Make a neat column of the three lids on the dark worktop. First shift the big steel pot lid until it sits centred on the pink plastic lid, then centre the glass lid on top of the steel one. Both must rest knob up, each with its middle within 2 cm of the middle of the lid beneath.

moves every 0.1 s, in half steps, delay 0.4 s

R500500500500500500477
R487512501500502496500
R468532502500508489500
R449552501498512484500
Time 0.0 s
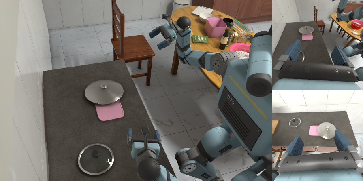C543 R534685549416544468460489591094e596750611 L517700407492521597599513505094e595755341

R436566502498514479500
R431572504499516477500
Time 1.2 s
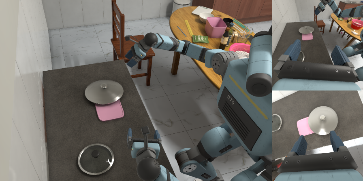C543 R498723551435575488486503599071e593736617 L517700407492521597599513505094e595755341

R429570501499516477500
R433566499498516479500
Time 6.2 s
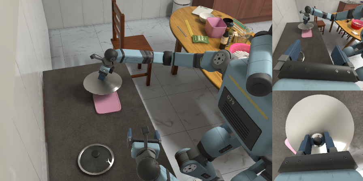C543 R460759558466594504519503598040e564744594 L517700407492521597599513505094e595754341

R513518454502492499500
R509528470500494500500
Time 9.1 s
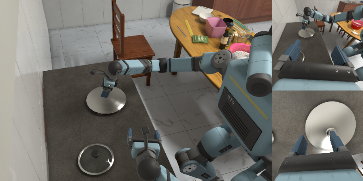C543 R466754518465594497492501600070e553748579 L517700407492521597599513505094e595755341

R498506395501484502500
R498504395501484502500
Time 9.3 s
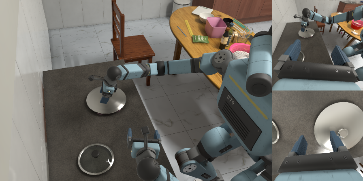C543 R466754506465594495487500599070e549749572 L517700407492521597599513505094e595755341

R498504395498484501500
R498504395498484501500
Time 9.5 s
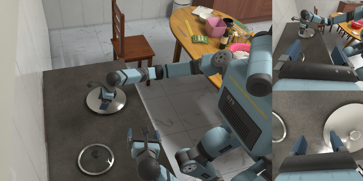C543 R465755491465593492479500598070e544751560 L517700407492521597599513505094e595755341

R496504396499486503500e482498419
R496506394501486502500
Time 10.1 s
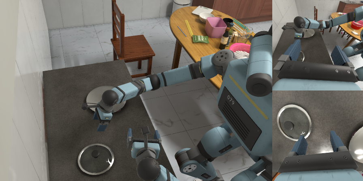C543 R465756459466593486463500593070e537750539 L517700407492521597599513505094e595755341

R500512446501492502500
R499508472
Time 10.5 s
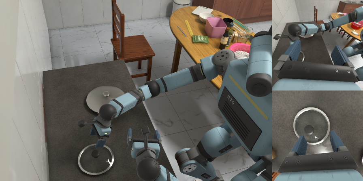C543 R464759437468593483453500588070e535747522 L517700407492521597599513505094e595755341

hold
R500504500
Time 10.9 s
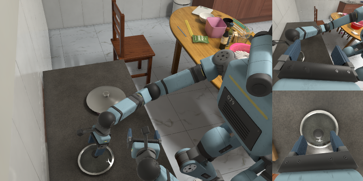C543 R464761429468593482450499586070e535746516 L517700407492521597599513505094e595755341

R495550498
R495546498497500499500
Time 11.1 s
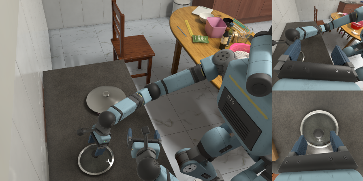C543 R464760429468593482450500586070e535746516 L518700407492521597599513505094e595755341

R497536497
R497526499
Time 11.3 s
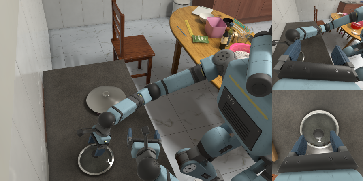C543 R464763429468593481450500586070e535747516 L518700407492521597599513505094e595755341

R500514500
R500504500
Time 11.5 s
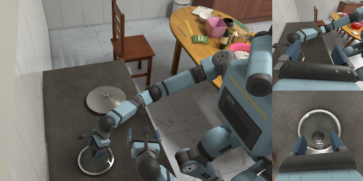C543 R463768429468593481450500586070e536749516 L517700407492521597599513505094e595755341

hold
R500498500500500500460
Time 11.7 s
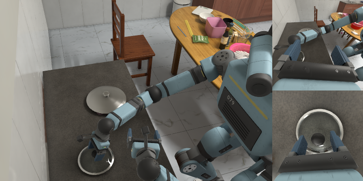C543 R463773429468593480450501586070e537751515 L517700407492521597599513505094e595755341

R500500500500500500460
R500500500500500500460
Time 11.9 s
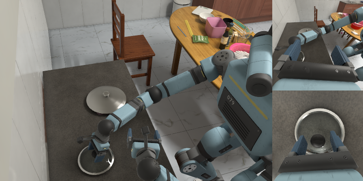C543 R463774429468593480450501586070e537751515 L517700407492521597599513505094e595755341

R500500500500500500460
R500500500500500500490
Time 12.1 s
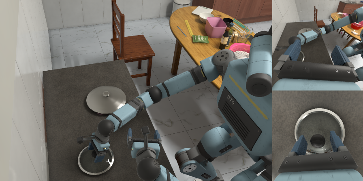C543 R463774429468593480450501586070e537751515 L517700407492521597599513505094e595755341

R500500500500500500490
R500500500500500500490
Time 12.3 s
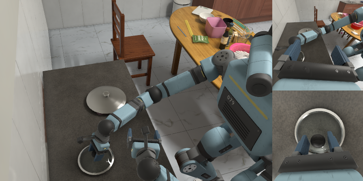C543 R463774429468593480450501586044e537751515 L517700407492521597599513505094e595755341

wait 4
R500480504
R500458511
R501436530500506500500
R504428552500512500500
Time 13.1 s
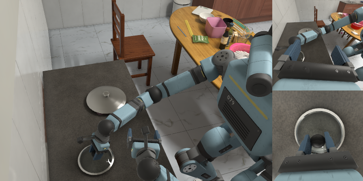C543 R463774429468593480450501586040e537751515 L517700407492521597599513505094e595755341

R501436577501516502500e496496554
R502454594500516500500
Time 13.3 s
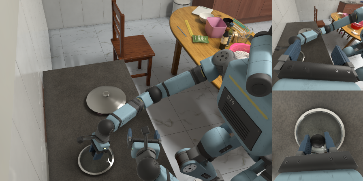C543 R463773429468593481450501586040e537751516 L517700407492521597599513505094e595755341

R503468602500516500500
R502476607500518500500
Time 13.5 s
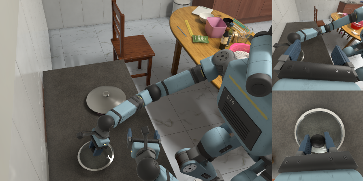C543 R463767432468593481451501587040e536749518 L517700407492521597599513505094e595755341

R505480608500518500500
R503480609500516500500e517504575
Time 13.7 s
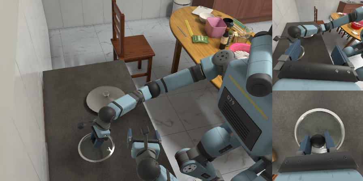C543 R463759440466593483456500590040e535748524 L517700407492521597599513505094e595755341

R503480609502516499500e520504572
R505480608502518499500
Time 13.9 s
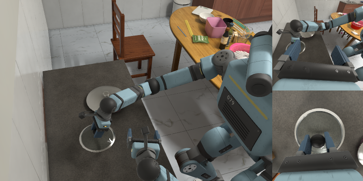C543 R463756451465593485462501592040e536749533 L517700407492521597599513505094e595755341

R505484608500518500500
R503484609500516500500
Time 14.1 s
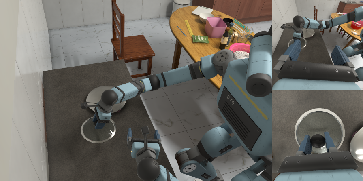C543 R464753463464592487468501595040e537749542 L517700407492521597599513505094e595755341

R503488609500516500500
R505492608500516500500
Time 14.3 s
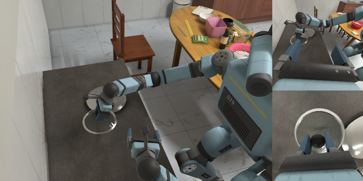C543 R464751475464593490474501597040e540750550 L517700407492521597599513505094e595755341

R505498608500518500500e536496567
R504500606500518500500e538496562
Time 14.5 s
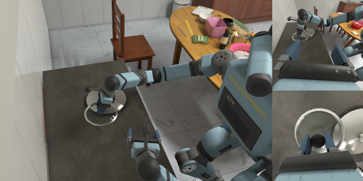C543 R465750487463593492481501598040e542749558 L517700407492521597599513505094e595755341

R503506598502514499500e536494557
R502510585502512499500
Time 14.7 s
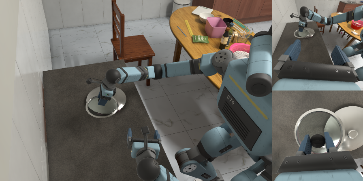C543 R465748499463593494487501599040e545748567 L517700407492521597599513505094e595755341

R503514566500510500500
R502512547500508500500
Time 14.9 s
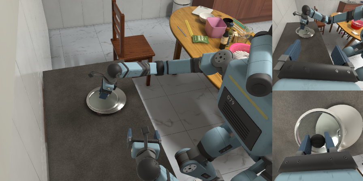C543 R466748511462593497494501600040e549748574 L517700407492521597599513505094e595755341

R501506523
R502500506
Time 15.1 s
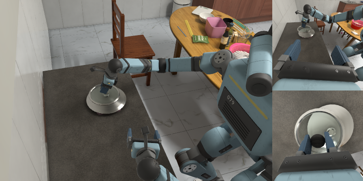C543 R466750525462593500500500600040e555747584 L517700407492521597599513505094e595755341

hold
R500496500
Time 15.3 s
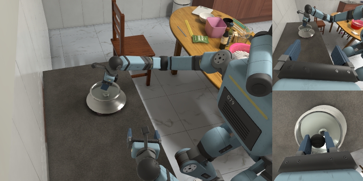C543 R466751530462593500503501600040e557747586 L517700407492521597599513505094e595755341

R500498500
R500510500
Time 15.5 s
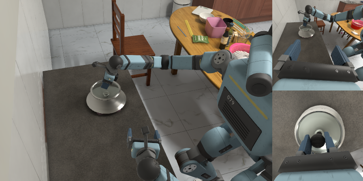C543 R466752533463593501505501600040e558747587 L517700407492521597599513505094e595755341

R500522500
R500522500
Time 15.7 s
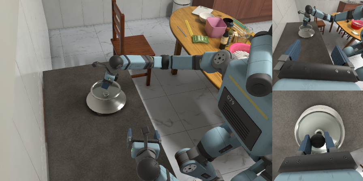C543 R466752533463593501505500600040e559747588 L517700407492521597599513505094e595755341

R502516499
R502508499
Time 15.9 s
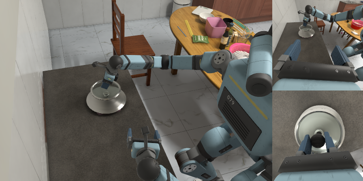C543 R466752533463593501505500600040e558746588 L517700407492521597599513505094e595755341

hold
hold
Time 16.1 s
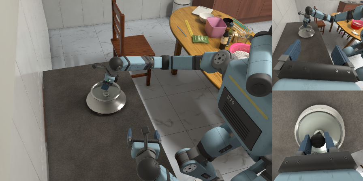C543 R466755533463593501505500600040e559747588 L517700407492521597599513505094e595755341

R500498500500500500530
hold
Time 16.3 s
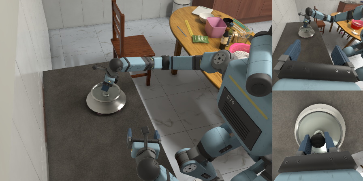C543 R466757533463593501505500600040e560748588 L517700407492521597599513505094e595755341

hold
hold
R500502500
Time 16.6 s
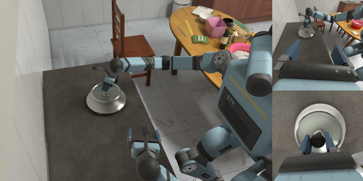C543 R466757533463593501505500600040e560748588 L517700407492521597599513505094e595755341

hold
hold
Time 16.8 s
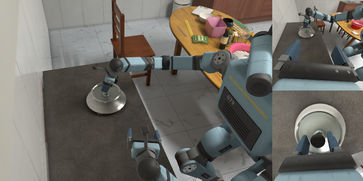C543 R466757533463593501505500600065e560748588 L517700407492521597599513505094e595755341

hold
R500478500500500500524
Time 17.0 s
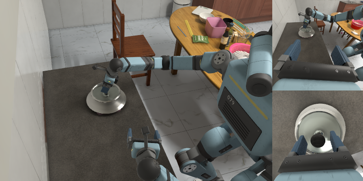C543 R466757533463593501505500600070e560748588 L517700407492521597599513505094e595755341

R500454500
R504434500499500503500
R513422499500500506500
